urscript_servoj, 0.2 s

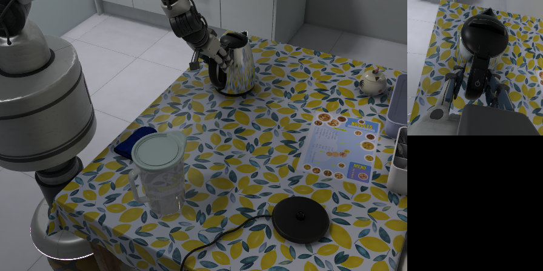R joints 26 52 106 -81 -24 42, 582 -156 149, 54 18 -82, 32 -95 0, 52. Torso joints 126. Camera -107 -1174 949, 38 63 -68, 83 -56 -6
servoj([0.4568, 0.9096, 1.8416, -1.4189, -0.4197, 0.7255])
rq_move(145)
set_torso([0.126])

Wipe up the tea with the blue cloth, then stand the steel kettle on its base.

rq_move(230)
